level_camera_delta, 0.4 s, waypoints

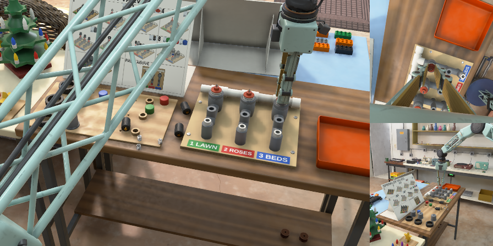R 300 755 1067, 0 100 0, -6 0 -100, 23. Base. Camera 1662, 2 63 77, 100 -3 0

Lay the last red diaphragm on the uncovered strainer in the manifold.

R500493500500500500503 B500500500
